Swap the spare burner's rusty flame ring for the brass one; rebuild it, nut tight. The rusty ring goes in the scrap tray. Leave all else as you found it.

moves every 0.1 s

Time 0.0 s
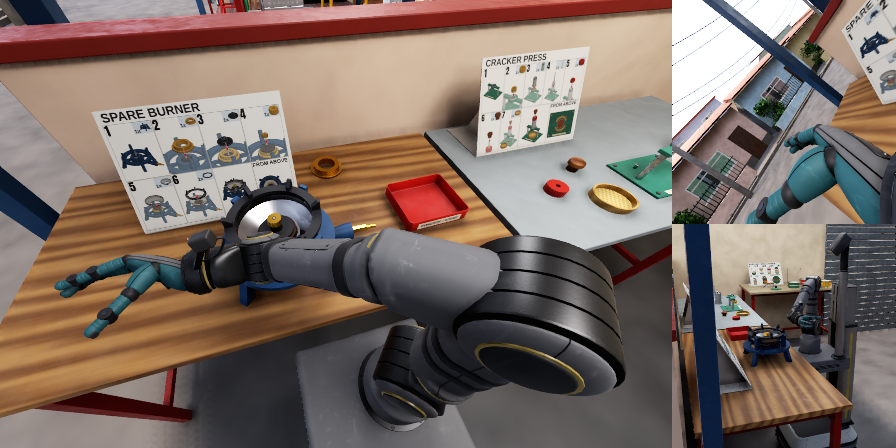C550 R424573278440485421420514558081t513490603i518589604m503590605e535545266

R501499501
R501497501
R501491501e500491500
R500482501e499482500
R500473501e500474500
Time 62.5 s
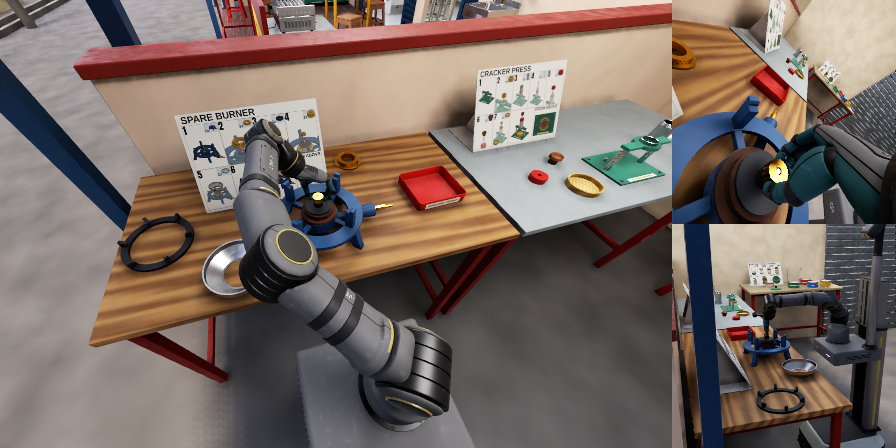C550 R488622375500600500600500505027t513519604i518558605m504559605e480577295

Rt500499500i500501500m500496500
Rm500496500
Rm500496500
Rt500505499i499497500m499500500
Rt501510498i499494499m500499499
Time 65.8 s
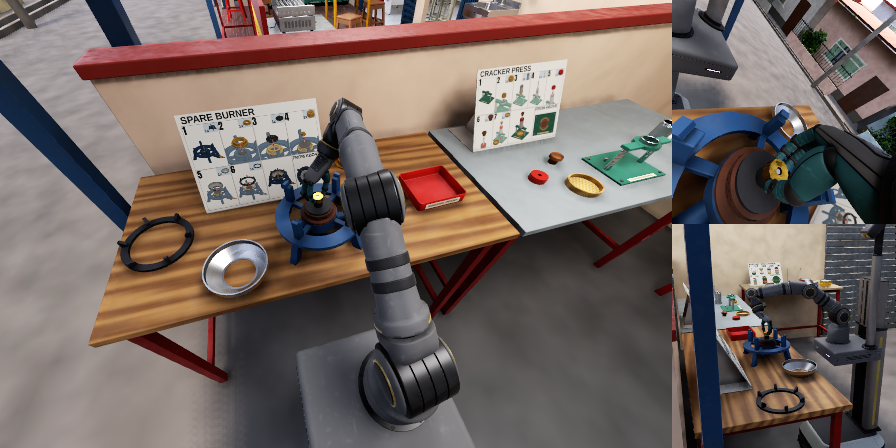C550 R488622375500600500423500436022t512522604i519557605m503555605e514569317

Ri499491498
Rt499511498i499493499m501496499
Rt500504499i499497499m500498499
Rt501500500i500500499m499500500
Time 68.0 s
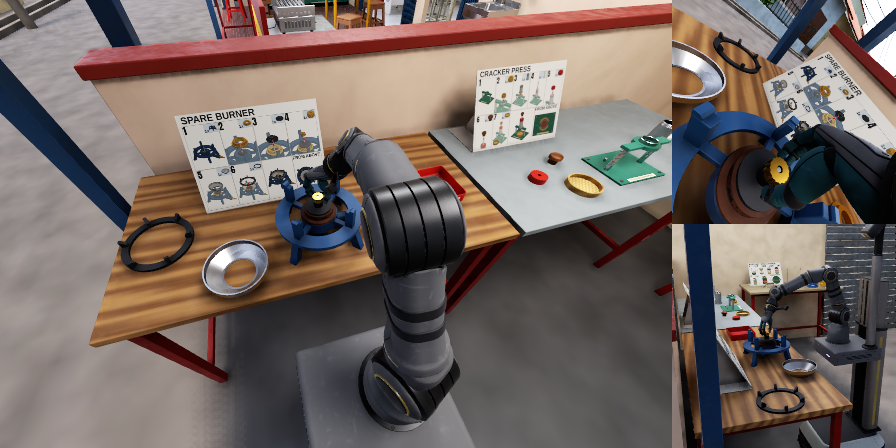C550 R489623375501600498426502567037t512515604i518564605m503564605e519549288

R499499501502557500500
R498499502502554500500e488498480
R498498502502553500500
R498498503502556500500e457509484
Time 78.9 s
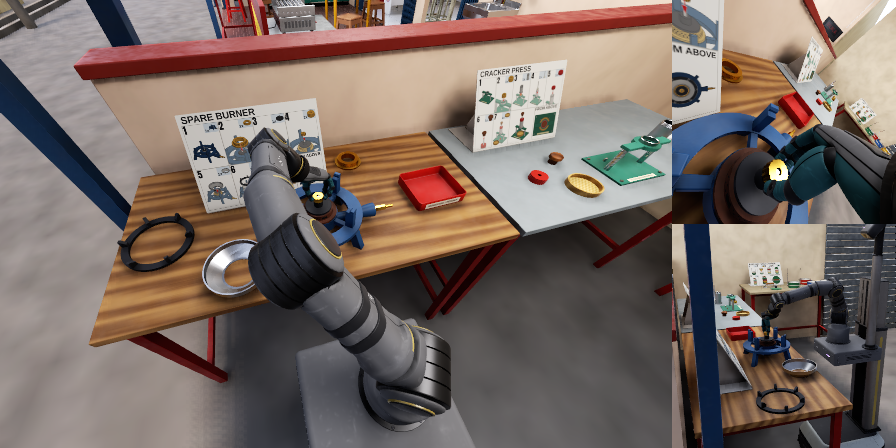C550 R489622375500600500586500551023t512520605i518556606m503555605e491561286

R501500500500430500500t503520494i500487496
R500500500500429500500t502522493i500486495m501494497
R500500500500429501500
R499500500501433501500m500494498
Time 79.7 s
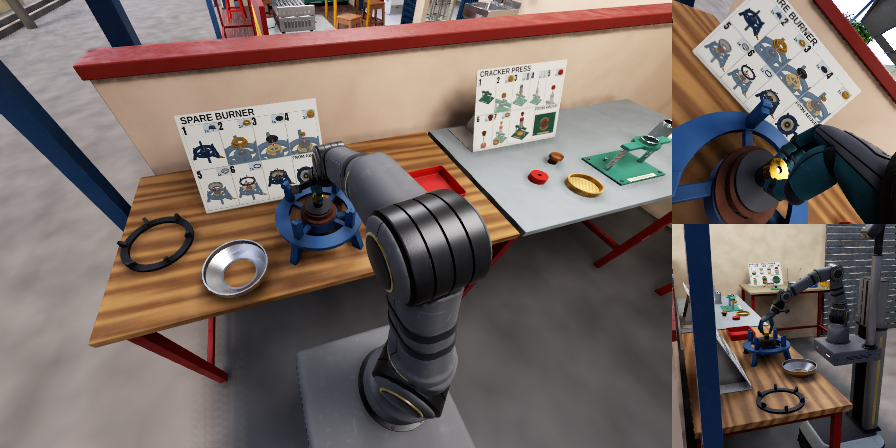C550 R488622375501600499465501594022t513522604i519557606m503556606e520547282

R500499501500443501500i498484495m501492497
R500499501500438502500
R500499501500433503500
R500499501500430503500
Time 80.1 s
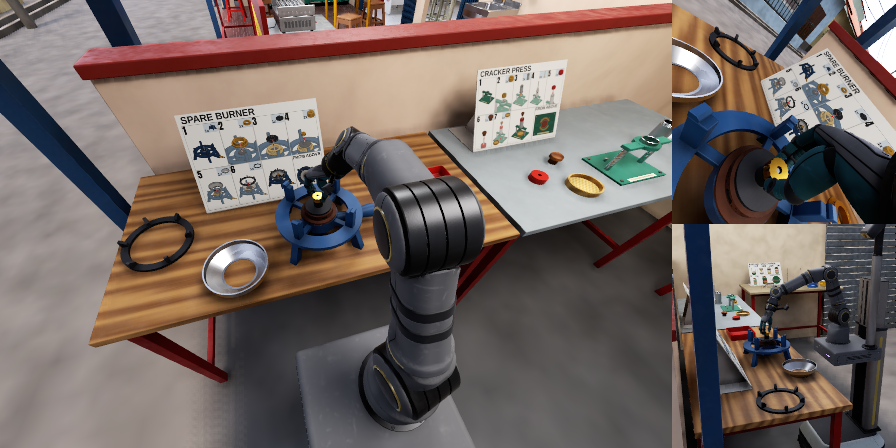C550 R488622375503600500417502556022t514522604i517558606m503556605e522549290

R500499500499428503500
R500499500499428502500
R500499500499428502500
R501499500499429501500
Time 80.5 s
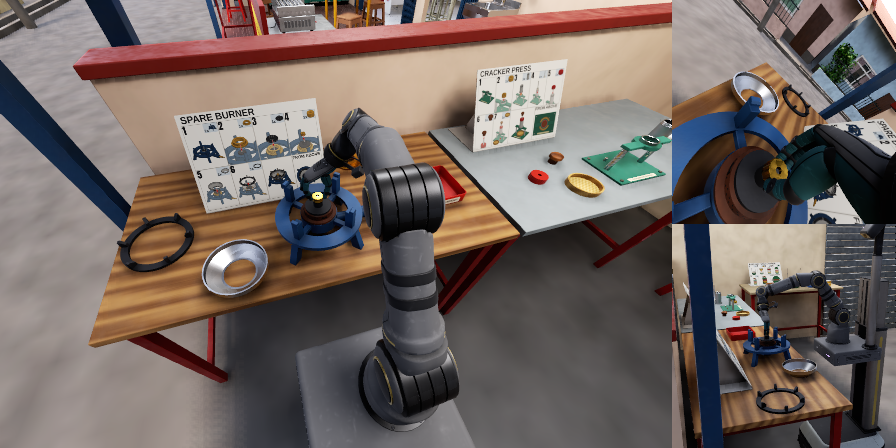C550 R488622375501600501404501473022t514521605i517557605m503555605e520562311

R501499500499443501500
R501499499499463501500
R502499499
hold
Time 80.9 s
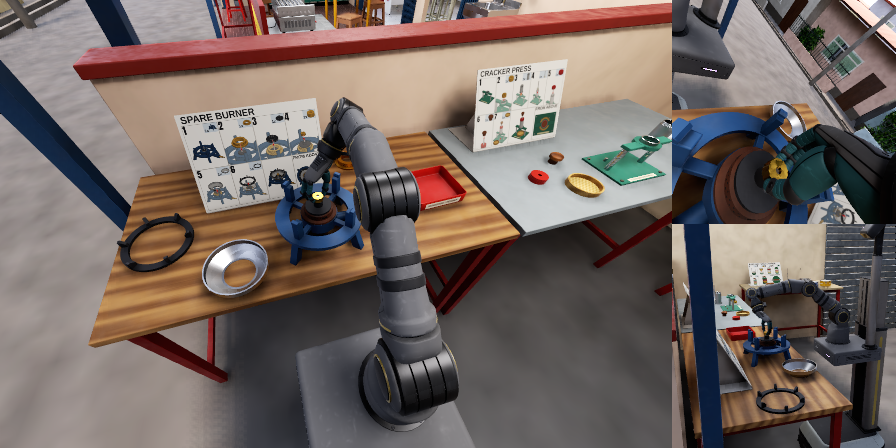C550 R488622375500600500422500437022t514521605i517557605m503555605e519568317

hold
hold
Rt500520494i500485496m500493498
R501499500t500510498i500493498m500497499
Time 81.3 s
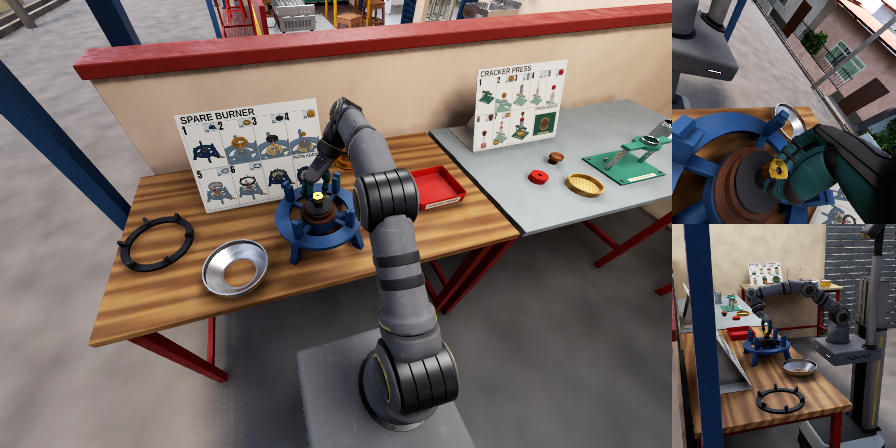C550 R488622375500600500423500436022t514522605i517557606m503555605e519569317

Rt501500500i499500500m501500500
Rt501499500i500501500m500501500
Rt500499500i500502500m500502500
Rt500498500i500502500
Rt500497500i500503500m500503500
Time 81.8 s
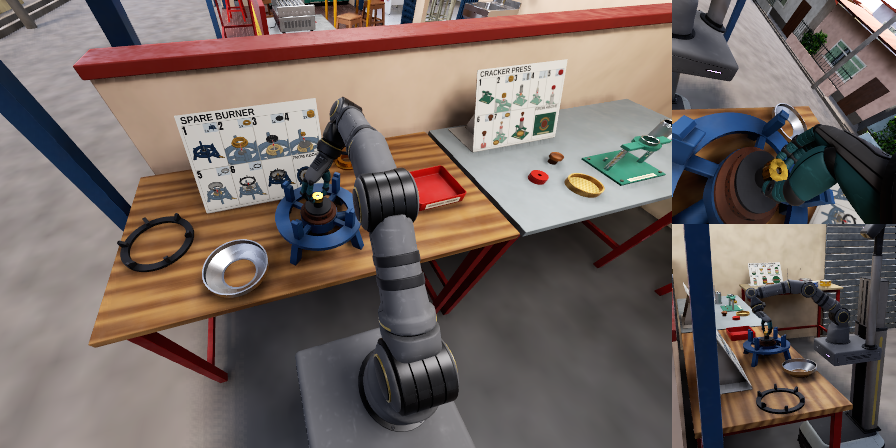C550 R488622375500600500423500436028t514519605i517560606m503558606e519569318

Rt500494499i500505499m500507499
Rt499496500i501504500
Ri501502500m500504500
hold
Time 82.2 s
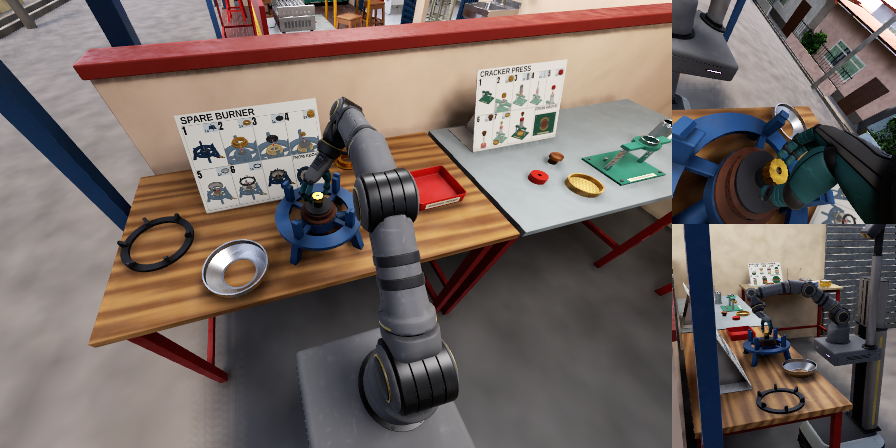C550 R488622375500600500423500436038t513514605i518564606m503565605e519569318

R500500500500513500500
R500500500500533500500
R501499500500552500500
R501499499500564500500
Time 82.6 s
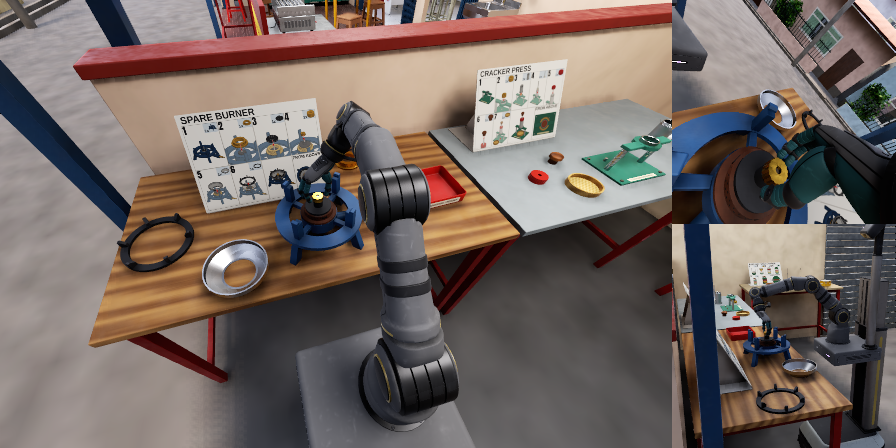C550 R488622375500600500406500466038t513514605i518564606m503565606e520563313

R501499499500569500500
R501499499500571500500
R502499500500571500500
R502499500500571500500
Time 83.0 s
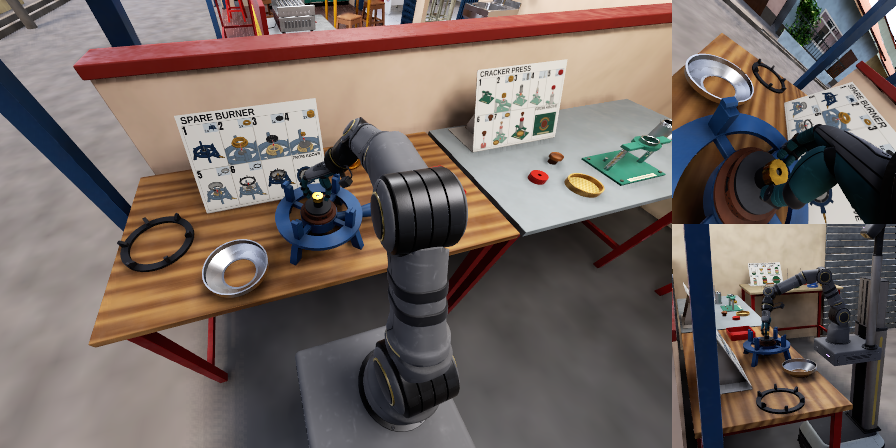C550 R488622375501600499408501539038t513514605i518564606m503565606e522552296

R502499500501567500500
R501499500501561501500
R500499500502555501500
R499499501502551501500
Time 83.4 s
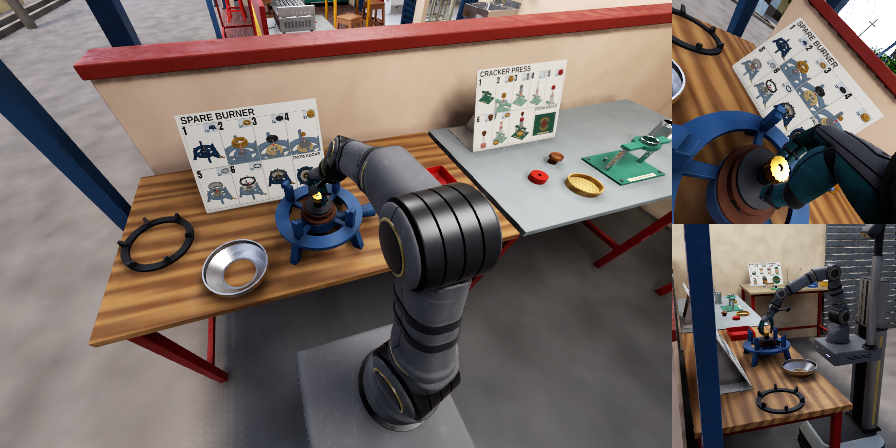C550 R489622375500600498452502588038t513514605i518564606m503565606e523547284

R498498502502549500500
R498498502502549500500
R499498503502555499500
R500498503502562499500e466508504
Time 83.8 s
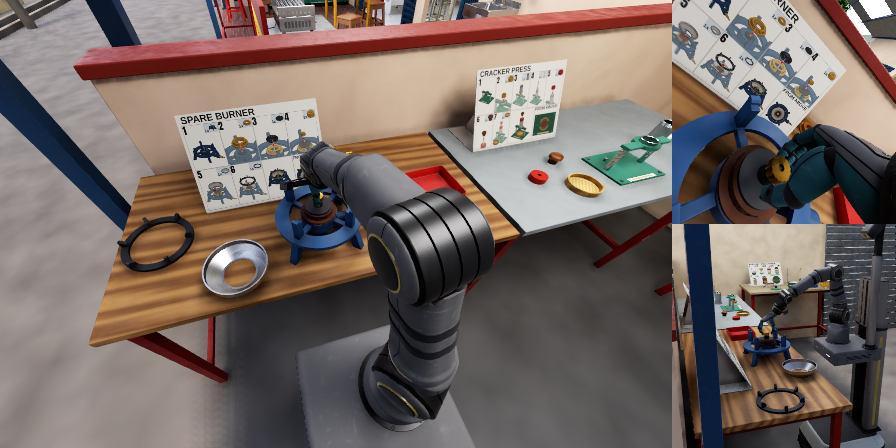C550 R488622374499600498504502600038t513514605i518564606m503565606e520547282

R501497504502567498500
R501497503502570498500
R501497502502571498500
R500498501501572498500
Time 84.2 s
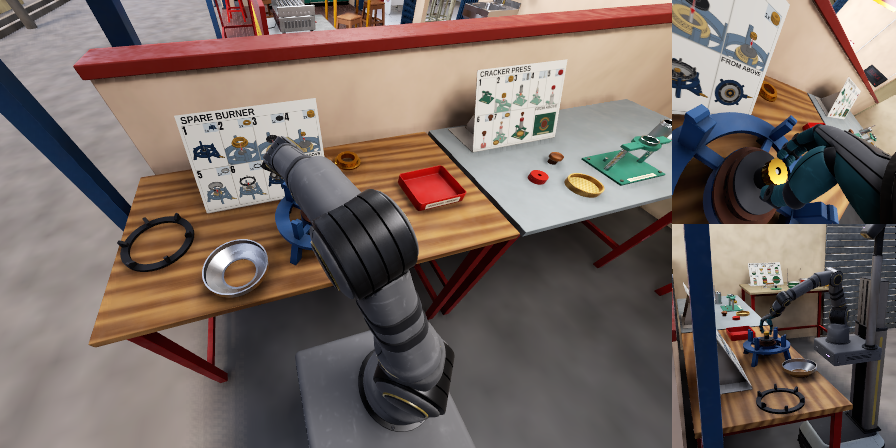C550 R489622375498600500570502571038t513514605i518564606m503565606e507552285

R499499500500572498500
R499500500500569498500
R499501499499552498500
hold
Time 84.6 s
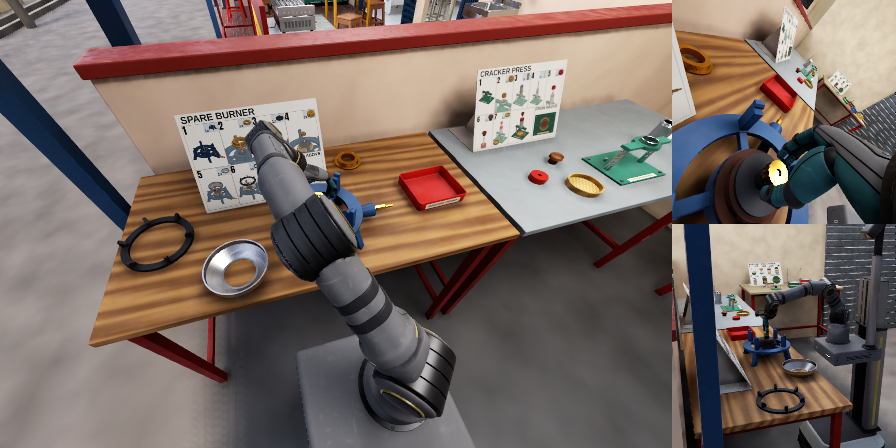C550 R488622375500600501599500512038t513514605i518564606m503565606e494564296

hold
hold
hold
hold
Rt500504500i500497500m500497500
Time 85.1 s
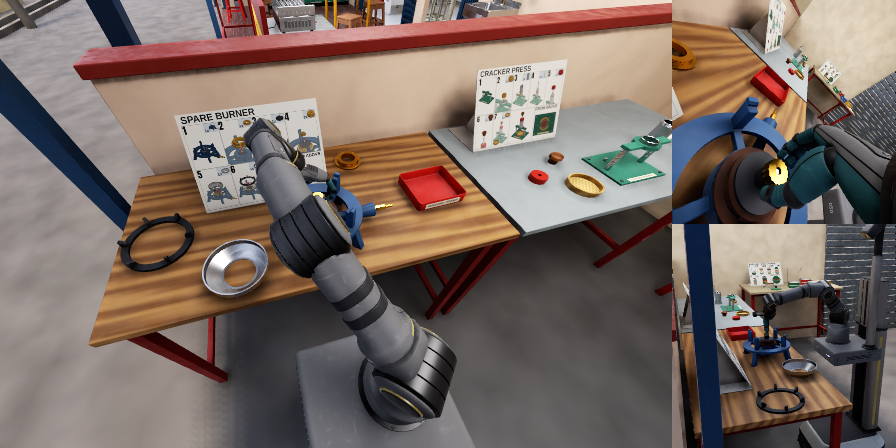C550 R488622375500600500600500505038t513514605i518564606m503564606e492567299

Rt500507500i500494500m500494500
Ri500494500
Rt500506500i500494500m500494500
Rt500500499i500494500m500494500
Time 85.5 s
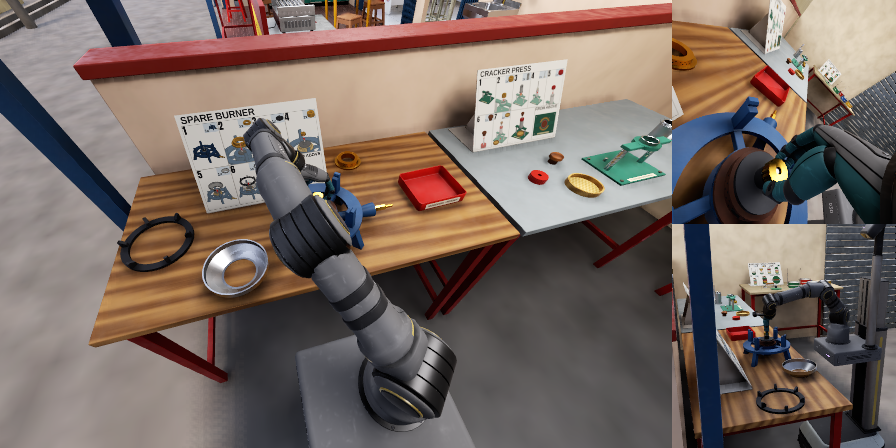C550 R488622375500600500600500505026t513519605i518558606m503557606e492567299

Ri500499500m500494500
Rt500505499i500496499m500499499
Rt501514497i500492497m500498498
Rt501518496i499489497m501496498
hold
R501499501500498500500
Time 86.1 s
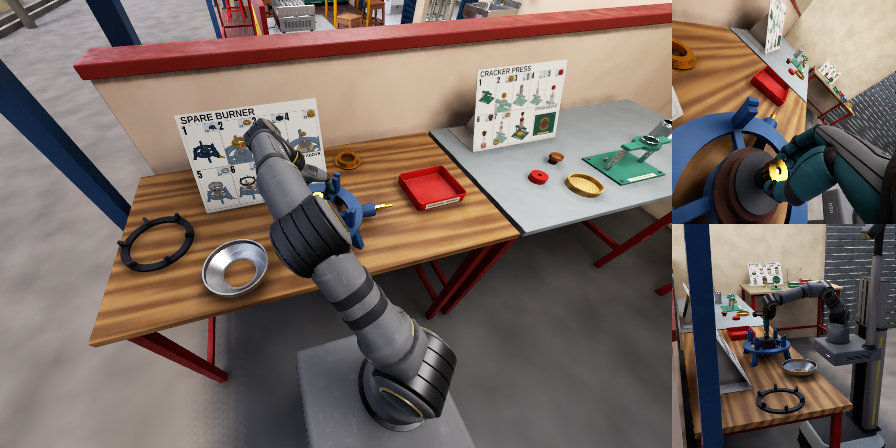C550 R488622375500600500600500505023t512521604i518557606m504556605e492567299

R501499501500482500500t502516496i500489497m500495498
R501499501500461500500t502517496
R501499500500443501500i500488497
R501499500500434500500t502518495
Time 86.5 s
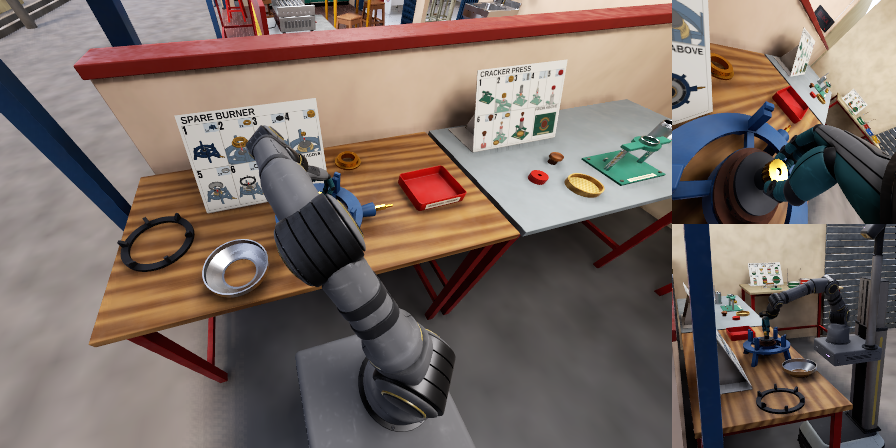C550 R489622375500600500590500543023t512520605i518556606m503556605e496560293

R501499500500430500500t503520494i499488496m500494498
R500500500500429500500t503522493i499487496
R500500500500429501500
R500500500500430501500t502522493
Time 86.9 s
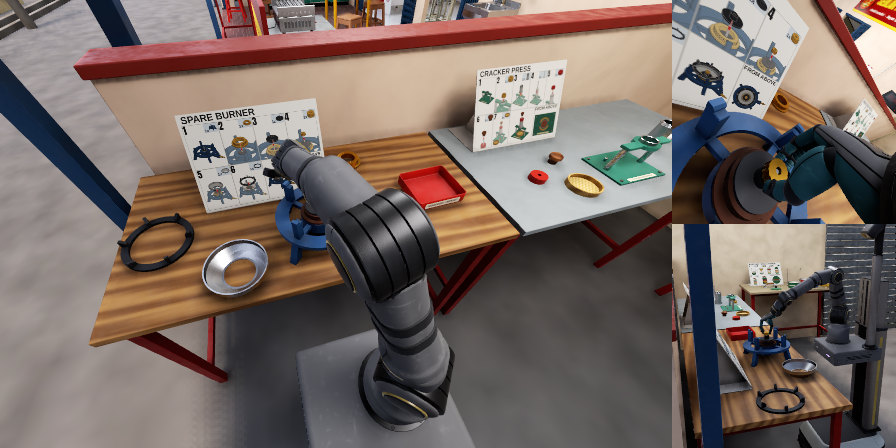C550 R488622375500600499536501593022t513521604i518556606m503555605e511550284

R500500500501435501500
R500499500501441500500
R500499500501446500500i499485495e524497503
R501499500501448500500
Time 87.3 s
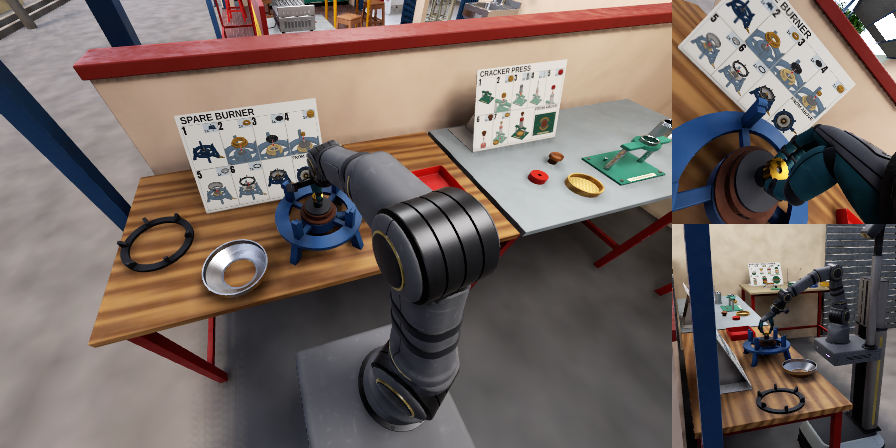C550 R488622375501600499474502596022t513522604i518558606m503556605e521547282

R501499501501448501500
R500499501501445502500e512504522
R499499501500439502500t502518494i499483494m501493497
R499499501500434502500
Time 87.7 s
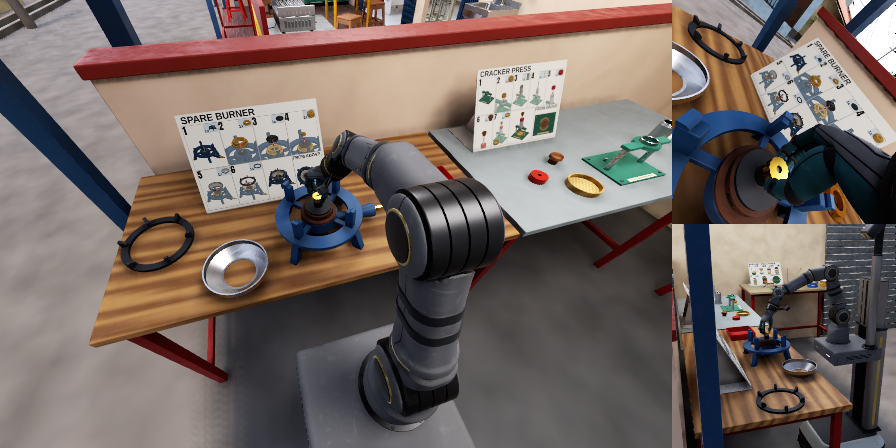C550 R489622375503600500424502565022t513523604i518558605m503556605e525548287

R499499501499430503500
R499499500499429503500
R500499500499428503500
R500499500499429502500t502520494i499485496m501494498
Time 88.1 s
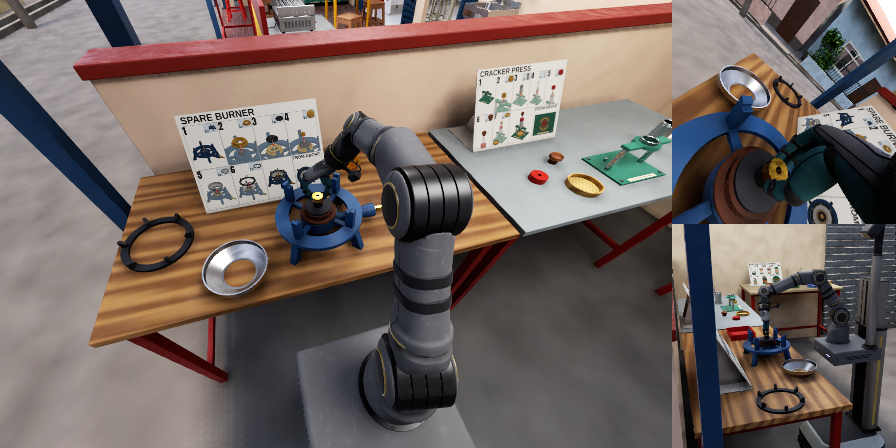C550 R488622375501600500400501495022t513521604i518557605m503555605e527555302

R501499499499429501500
R502499499499439501500
R502499499499459501500
hold
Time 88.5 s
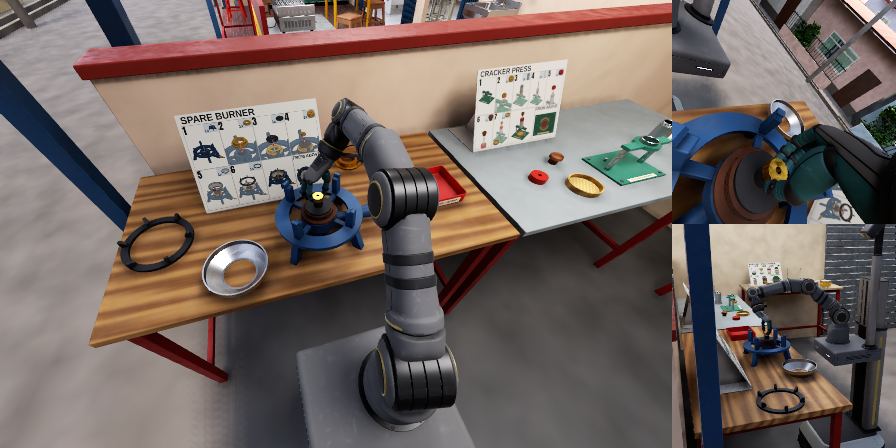C550 R488622375500600500420500439022t513521604i519557605m503555605e525567317

R502499499500492500500t502516496i498489497m500496499
Rt502517495i498488496
Rt503519495i499487496m500495498
R501499500t503521493i499485495m501494497
hold
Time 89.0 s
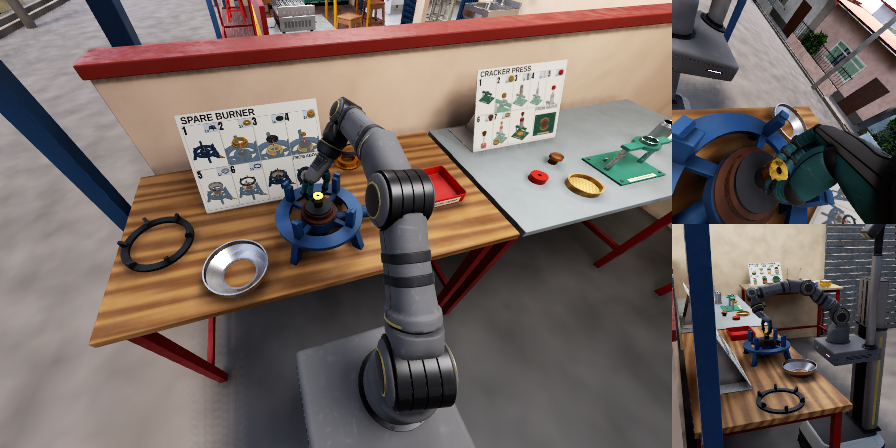C550 R488622375500600500423500436023t512521604i517557605m504556605e525569319

Rt503521494m501494498
Rt502512497i500491498m500496499
Rt500501500i500499500m500499500
Rt500499500i500501500m500501500
Rt500499500i500501500m500501500
Rt500498500i500502500m500502500
Rt500498500i500502500m500502500
Rt501494500i500506500m500507500
Rt501496500i500504500m500505500
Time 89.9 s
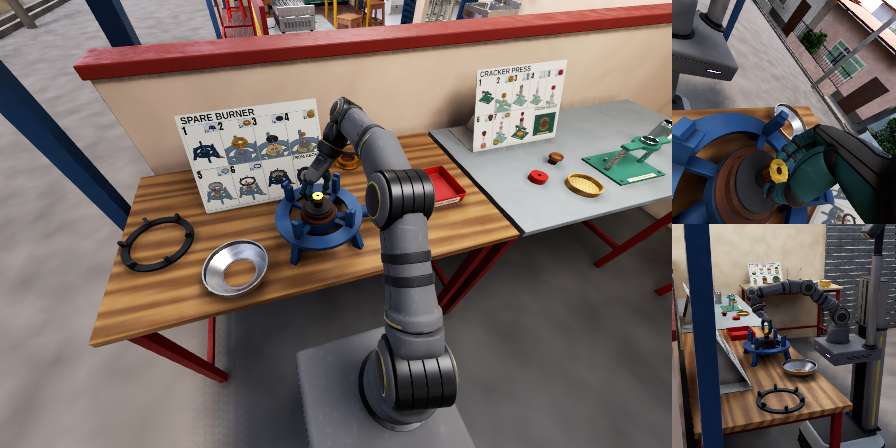C550 R488622375500600500423500436031t512517605i518561606m503560605e524569319

hold
hold
R500500500500509500500
R500500500500529500500
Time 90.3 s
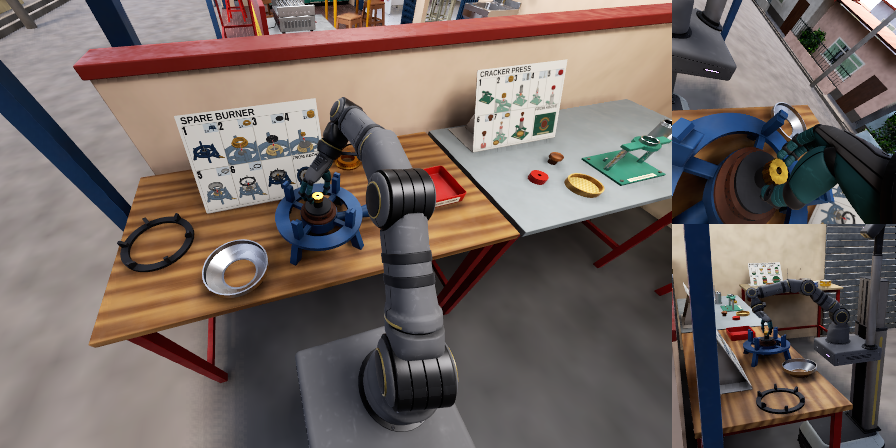C550 R488622375500600500420500440037t513515605i518564606m503564606e525569318

R500499500500549500500
R501499500500562500500
R502499500500568500500
R502499500500570500500
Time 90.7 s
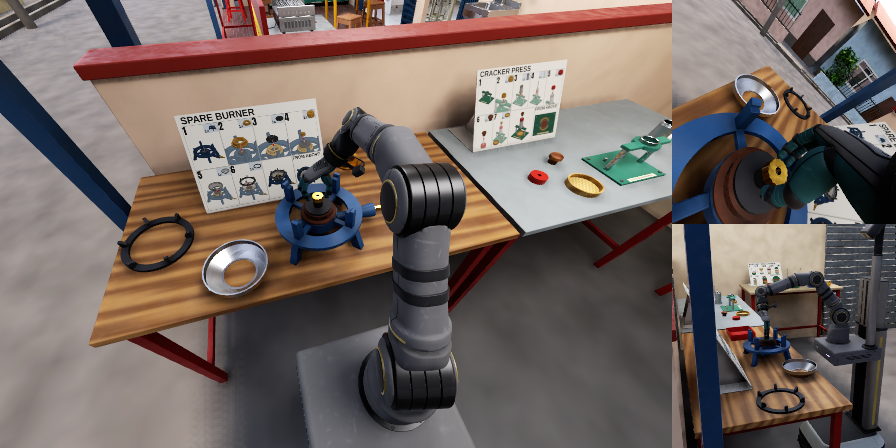C550 R488622375501600500400501498037t513515605i518564606m503564606e527557307

R502499500500571501500
R502499500501571500500
R502500500501568500500
R501499500501563500500
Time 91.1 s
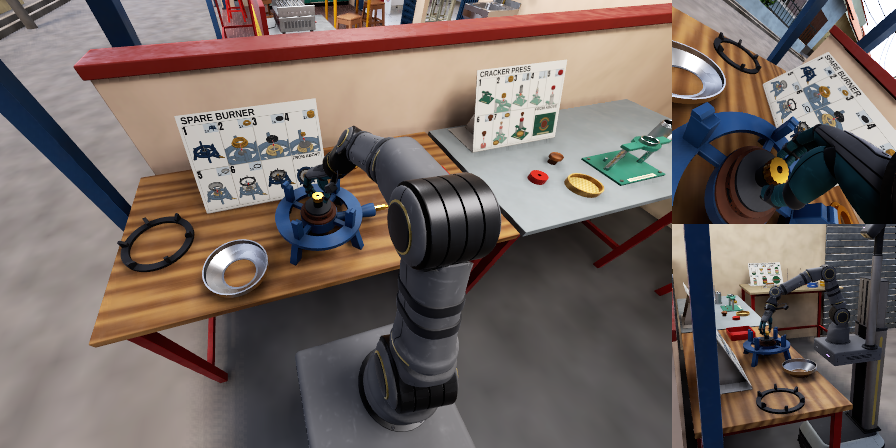C550 R489622375501600498426502567037t513515605i518564606m503564606e526549290

R500499500501558501500
R499498501502554501500e489496478
R498498501502551500500
R498498501502551500500
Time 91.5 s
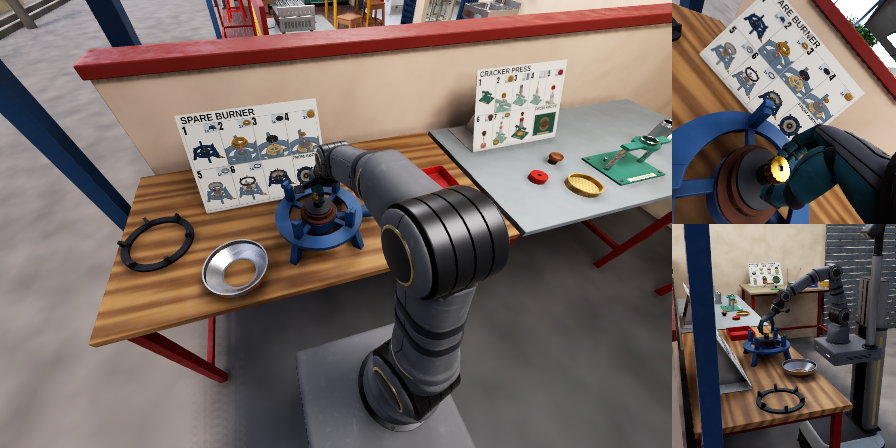C550 R488622374500600498475502597037t513515605i518564606m503564606e524547282

R499498502502556499500
R500498504502562499500
R501497504502568498500
R501497504502570497500
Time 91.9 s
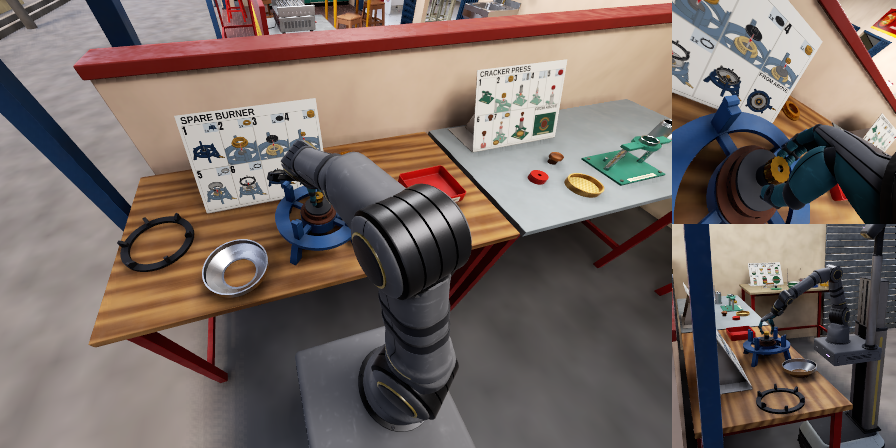C550 R488622375498600498539503592037t513515605i518564606m503564606e517548284

R501497503502571497500
R500498501501571497500
R500499500501572498500
R499500499500569498500
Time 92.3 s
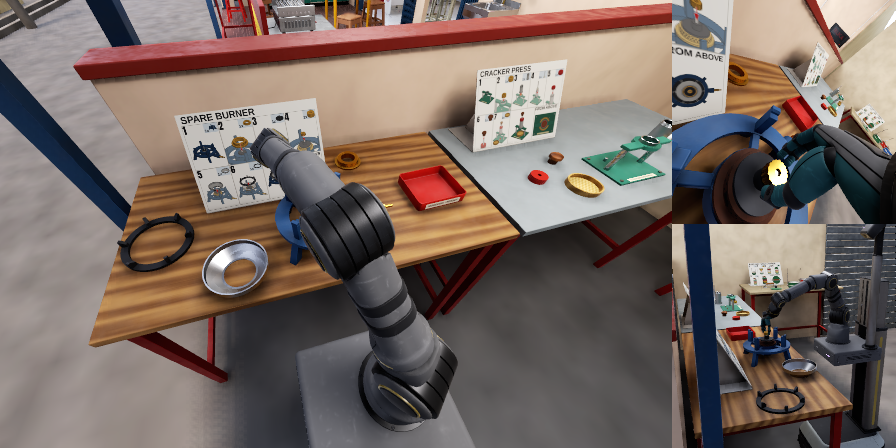C550 R489621375499600500592501540037t513515605i518564606m503564606e503556293

R499500499500552498500
R499501499499531499500
hold
hold
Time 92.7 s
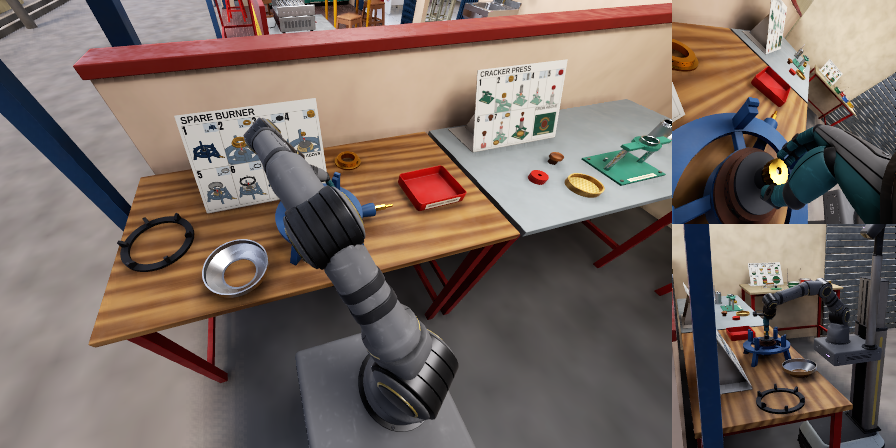C550 R488622375500600500600500505037t513515605i518564606m503564606e497564301

hold
hold
Rt500503500i500496500m500497500
Rt500506500i500493500m500494500
Ri500493500
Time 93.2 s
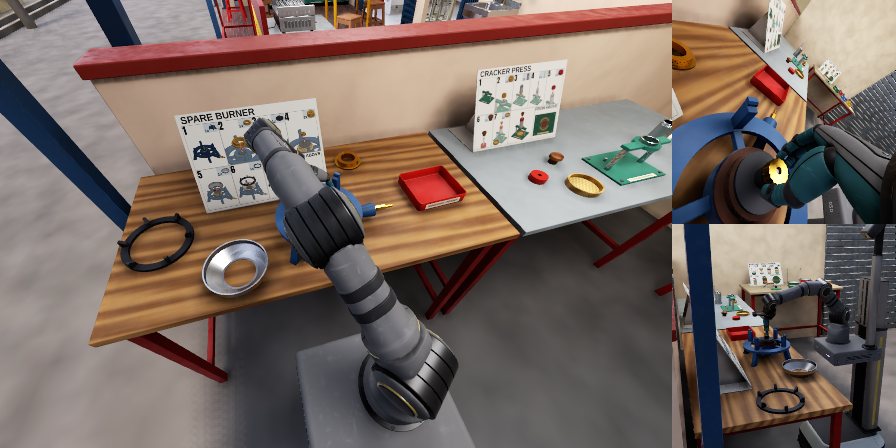C550 R488622375500600500600500504032t513517605i518561606m503561606e496565301

Rt500505500i500493500m500494500
Rt500499500i500497499m500494500
Rt500499500m500494500
Rt500504499i500494498m500499499
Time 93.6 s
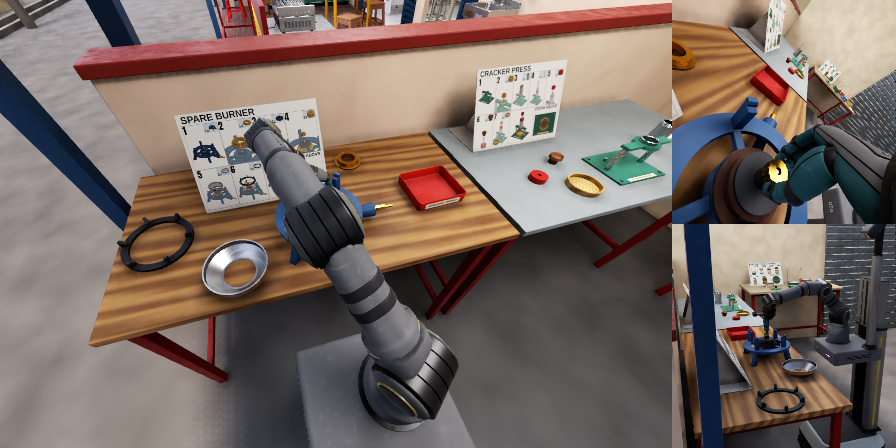C550 R488622375500600500600500504026t513518605i518557606m503555606e496565301

Rt501513497i500489498m500498498
Rt502521494i499485496m501495497
Rt501519495
R500499500500498500500
R501499500500481500500i499485495
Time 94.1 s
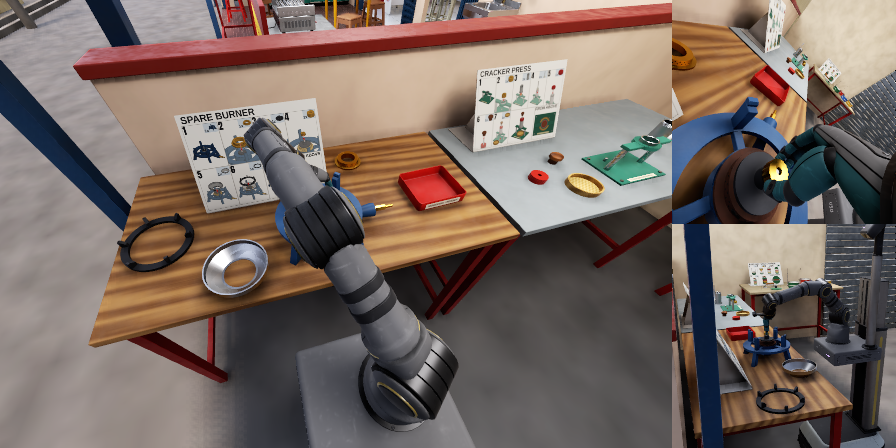C550 R488622375500600500600500505023t513521604i518556606m504556605e496565301

R501499501500460500500t501518495m500494498
R501499500500443500500t502520494i500484495
R500499500500434500500
R500499500500431500500
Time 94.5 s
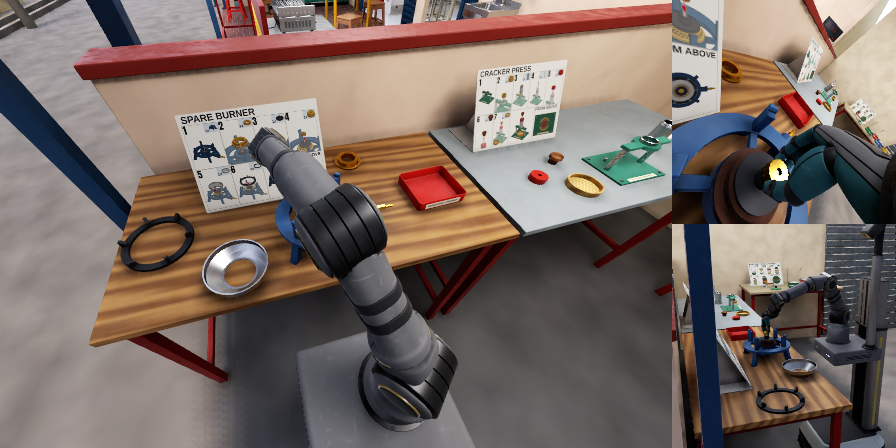C550 R489622375500600500586500551022t513520604i518555606m503555605e503556293

R500499500500429500500
R500499499501429500500
R500499499501429501500
R500499499501435501500
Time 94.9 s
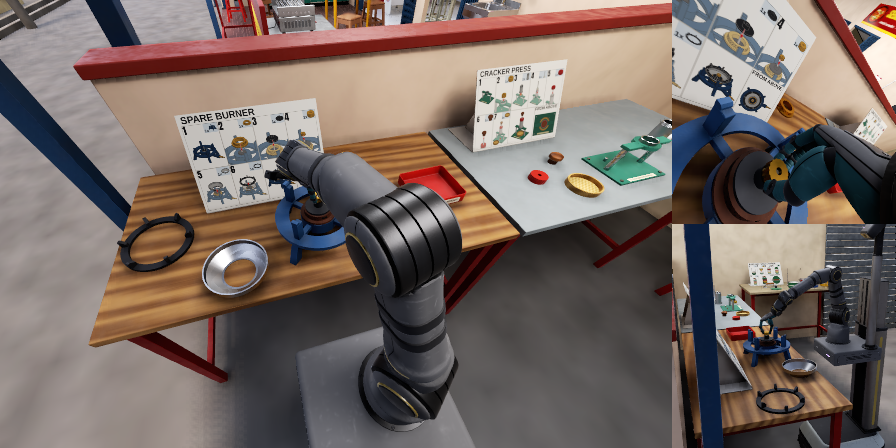C550 R488622375500600499518501598022t513521604i519556606m503555605e519547283

R501499499501441501500
R501499500501446500500
R501499500501448500500e517500508
R501499501501448500500
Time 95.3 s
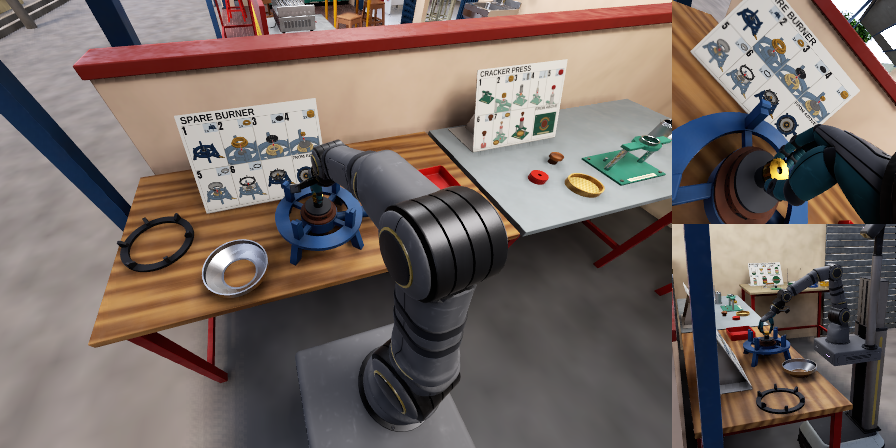C550 R488622375501600499467501594022t513522604i519557606m503556605e524547282

R501499501500445501500
R501499501500439502500e515509533
R500499501500434503500i498482494m501492497
R500499501499430503500
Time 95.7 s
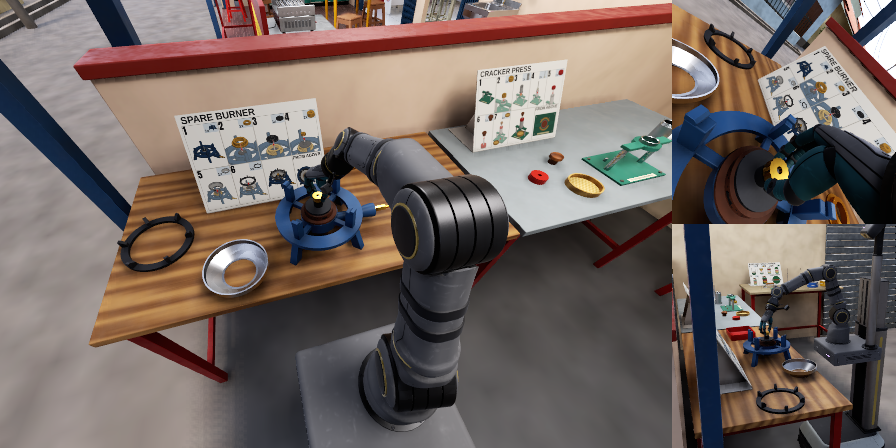C550 R488622375503600500419502558022t513522604i519557606m503556605e528549290

R500499501499429503500
R501499500499429502500
R501499500499429502500
R502499500499429501500
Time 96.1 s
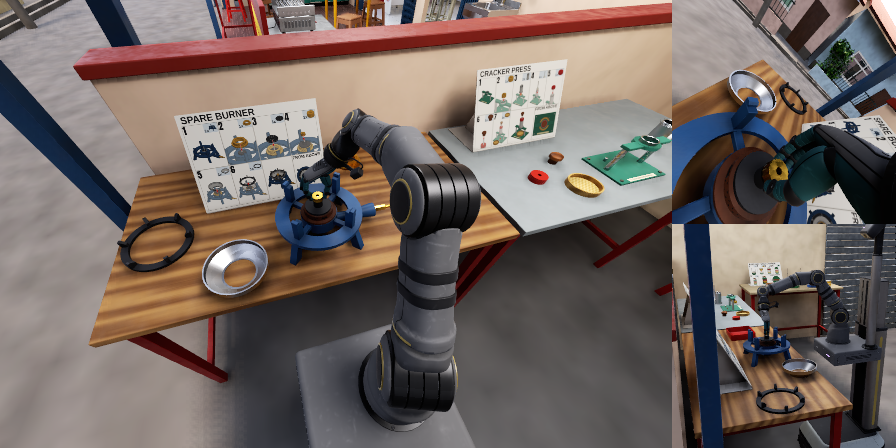C550 R488622375501600501401501486022t513521604i519556606m504555605e530558307

R502498501498439501500
R502497501498459501500i498484495m500494498
R502496500499478500500
hold
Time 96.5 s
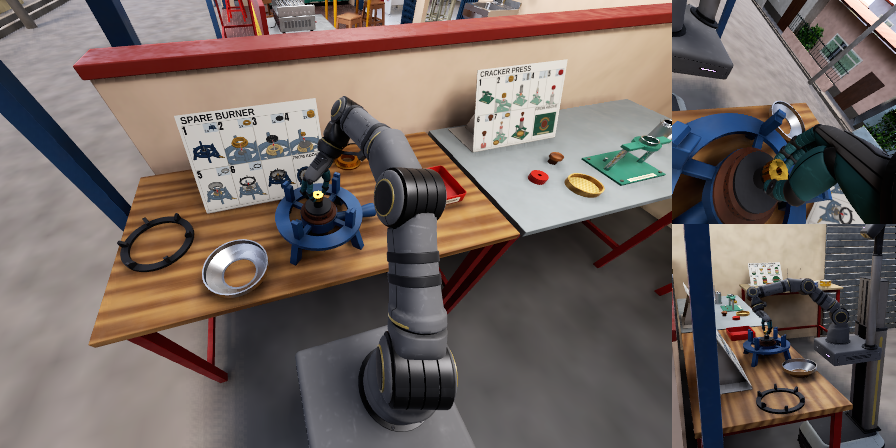C550 R488621375500600500421500438022t513521604i518556606m503555605e528569319

R501498500500497500500
hold
hold
R499488499499502500500
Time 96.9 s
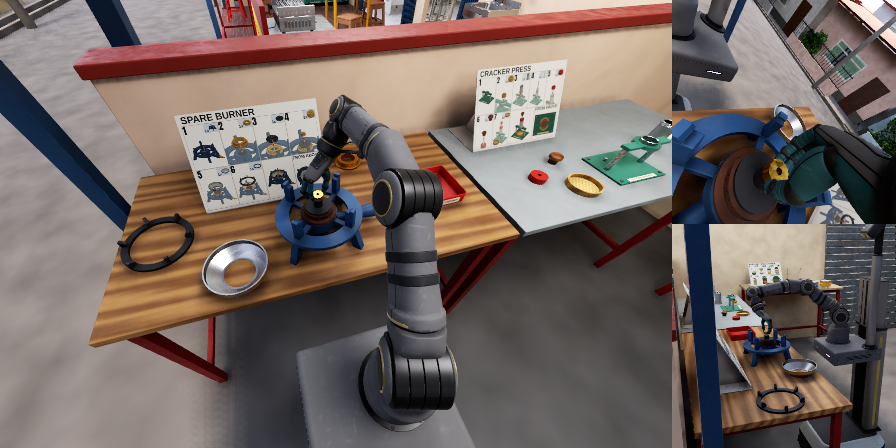C550 R488621375500600500423500436022t513521604i518556606m503555605e527569319

R496477497500504500500
R486473490500508500500
R474476481500511500500
R460484470500514500500
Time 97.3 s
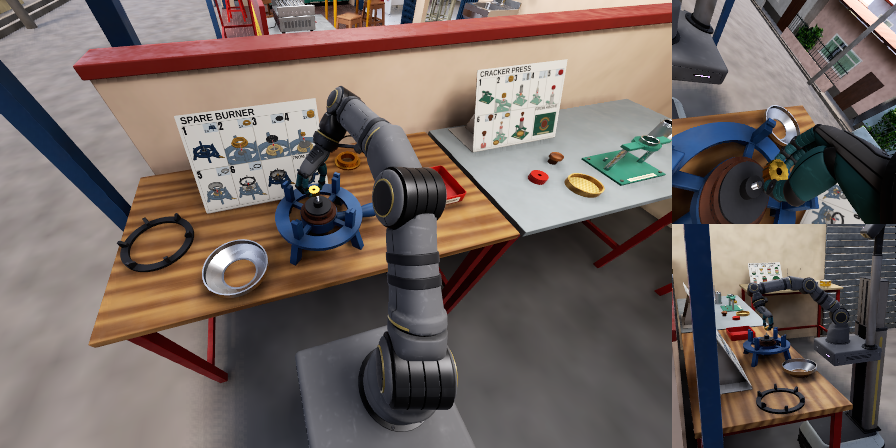C550 R485614373500600500419500441022t513521604i518556606m503555605e527566316

R449491461500515500500
R441496456500516500500
R438498453500517501500
R437499453500517501500
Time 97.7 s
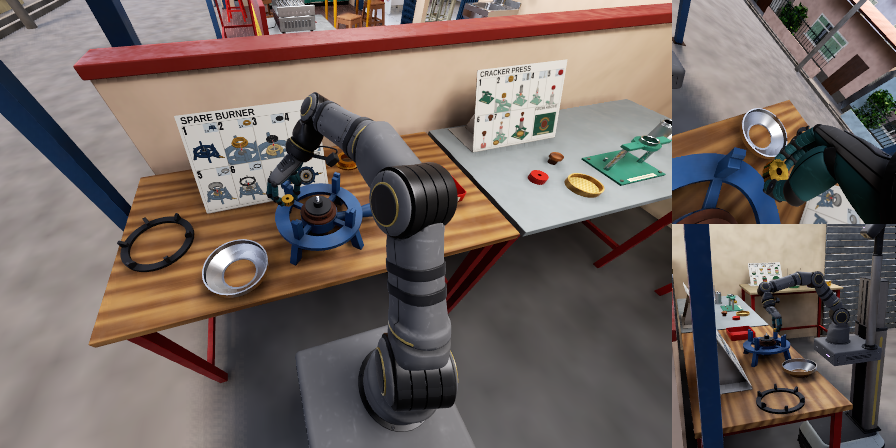C550 R468612361500600500410501455022t513521604i518556606m503555605e524557305

R438501453500518501500
R438507453500519500500
R440516455500520500500
R446530459500522501500
